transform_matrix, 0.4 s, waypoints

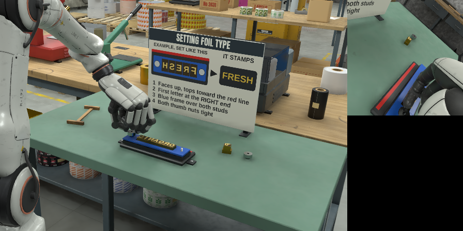R 564 -33 41, 1 1 -100, 4 -100 -1, 7, tips 24 46 155, 25 86 156, 9 63 92, -14 59 82, -31 59 74. Base. Camera -450 -522 553, 88 31 -37, 35 -94 4
matrix: 0.999 0.038 0.011 0.564 0.038 -0.999 0.006 -0.033 0.011 -0.006 -1.000 0.041; gripper: 0.007; thumb: 0.024 0.046 0.155; index: 0.025 0.086 0.156; middle: 0.009 0.063 0.092; ring: -0.014 0.059 0.082; little: -0.031 0.059 0.074
base: 0.000 0.000 0.000

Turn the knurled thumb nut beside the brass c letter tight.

matrix: 0.661 -0.751 -0.004 0.564 -0.751 -0.661 0.013 -0.028 -0.012 -0.006 -1.000 0.037; gripper: 0.000; thumb: 0.025 0.054 0.151; index: 0.026 0.078 0.153; middle: 0.009 0.063 0.091; ring: -0.014 0.061 0.080
